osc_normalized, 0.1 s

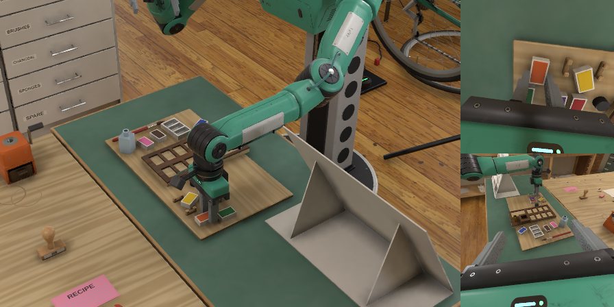R 528 -125 1075, 42 85 -31, 91 -37 19, 110. L 793 432 833, 0 0 -100, -15 -99 0, 25. Camera 1593 1439 1975, -52 -61 -60, -76 65 0

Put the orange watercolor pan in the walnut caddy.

[0.000, 0.000, 0.000, 0.000, 0.000, 0.000, -1.00, -0.009, -0.034, 0.047, -0.006, 0.006, -0.070, 0.71]
